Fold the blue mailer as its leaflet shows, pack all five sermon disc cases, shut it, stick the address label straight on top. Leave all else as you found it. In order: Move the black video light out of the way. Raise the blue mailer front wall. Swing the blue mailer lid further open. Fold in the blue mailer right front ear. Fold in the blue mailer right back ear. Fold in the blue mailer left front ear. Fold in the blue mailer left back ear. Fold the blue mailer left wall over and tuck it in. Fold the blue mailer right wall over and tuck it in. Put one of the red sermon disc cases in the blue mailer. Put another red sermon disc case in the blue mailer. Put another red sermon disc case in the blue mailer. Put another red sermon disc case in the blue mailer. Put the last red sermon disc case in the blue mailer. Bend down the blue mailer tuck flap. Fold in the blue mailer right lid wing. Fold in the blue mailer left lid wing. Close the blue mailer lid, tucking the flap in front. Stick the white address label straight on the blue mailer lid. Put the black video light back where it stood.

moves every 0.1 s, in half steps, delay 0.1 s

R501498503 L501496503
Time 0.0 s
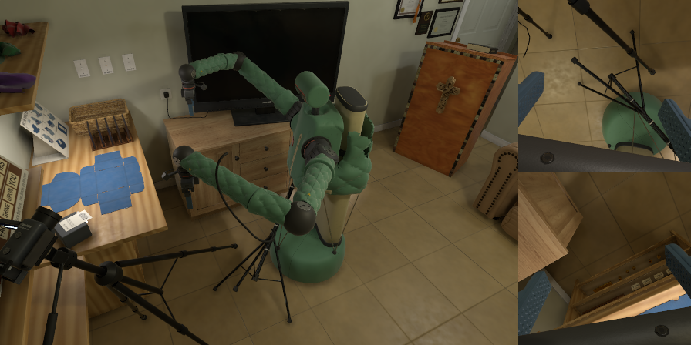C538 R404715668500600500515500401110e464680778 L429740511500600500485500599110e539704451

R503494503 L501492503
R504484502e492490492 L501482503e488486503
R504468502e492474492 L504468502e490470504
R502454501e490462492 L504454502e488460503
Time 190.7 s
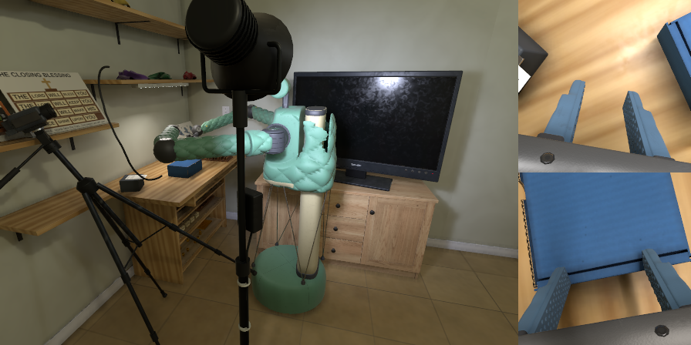C519 R374642753486585449403500526070e488563843 L345629681459591509579530554038e397577556

R499512490 L467504412456526551500e516484467
R499514492 L454510412451522550500e514486472
Re482512491 L449516416453520547500e511496477
L449536435464516537500e508514485
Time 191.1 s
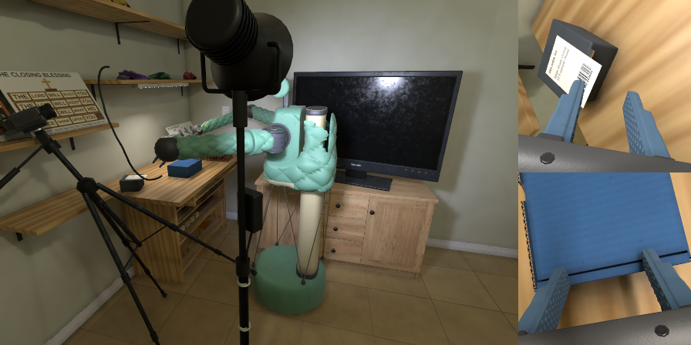C519 R374642752486585449403500526070e488563843 L337630663430571494568569523038e403573545

L454552456477510527500e501524496
L472540478487504513500
hold
hold
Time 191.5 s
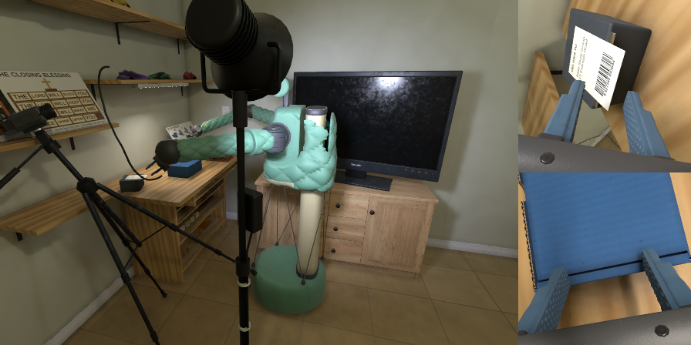C519 R374642752486585449403500526070e487563843 L329638655419557489557582507038e404575542

hold
R502514493
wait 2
L500498500
hold
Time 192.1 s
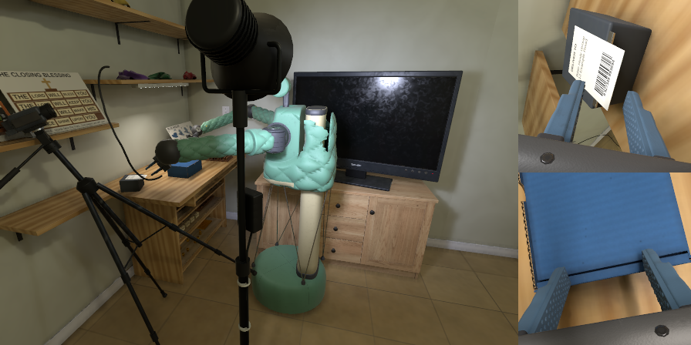C519 R374642752486585449403500526070e487563842 L329638655419558489557582508038e404575542

hold
hold
L484514497501502502500
L466530494503502501497
L459536490
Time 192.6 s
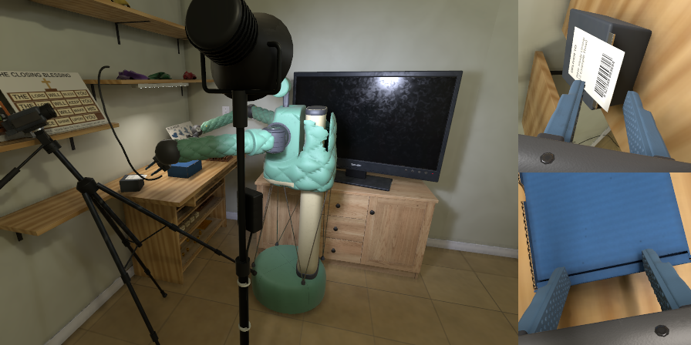C519 R374642752486585449403500526070e487563842 L328639655419557489557582507038e404576542

L461526492
L477510495500500500476
L491496499500500500465
L497486499
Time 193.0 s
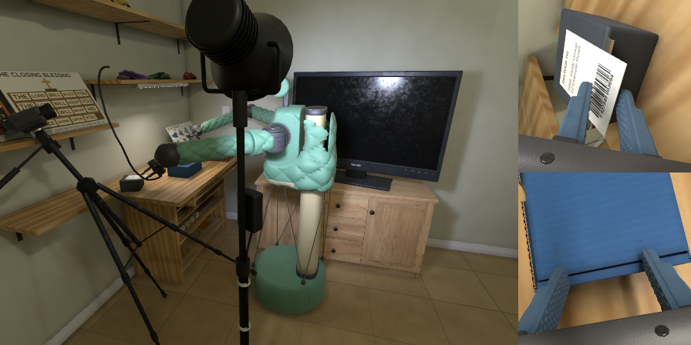C519 R374642752486585449403500526070e487563843 L321645654419557490557582508014e403579544

L502498499
L504502499
L502498499
L497482499e496488506
